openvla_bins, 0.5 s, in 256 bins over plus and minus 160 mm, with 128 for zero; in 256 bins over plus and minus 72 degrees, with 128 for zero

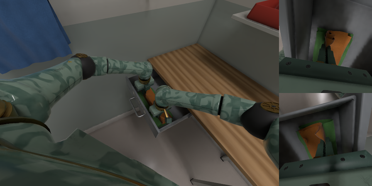R 111 131 627, 2 57 82, -89 39 -25, 3. L 31 -4 723, 1 58 82, 89 -37 25, 3. Base. Head 26 54. Camera 1303, 0 -58 -81

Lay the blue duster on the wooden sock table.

121 132 128 131 131 126 72 122 132 127 129 131 126 75 128 128 128 128 128
